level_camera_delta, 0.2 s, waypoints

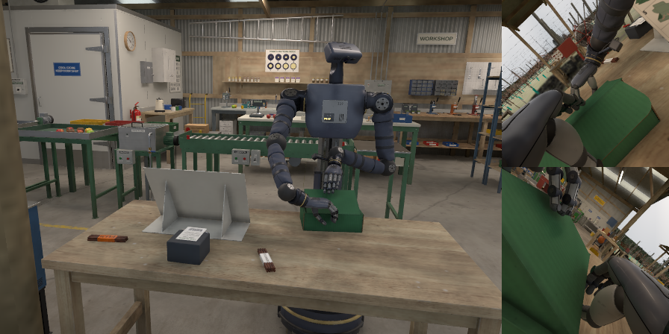R 332 555 1430, 45 89 2, 89 -45 5, 20, tips 15 29 124, 20 64 125, 4 64 125, -13 65 121, -27 67 109. L 359 482 1602, -10 94 -32, 29 33 90, 96, tips 17 17 121, 21 -104 125, 4 -104 125, -13 -105 122, -28 -102 104. Base. Camera 611, 0 23 97, 100 -2 0

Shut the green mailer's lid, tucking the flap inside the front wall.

R500501501500500500501t500500500i501500500m500500500r500500500l500500500 L500505479496500500494t499493503i500502501m500501500r500504500l499500500 B500500500
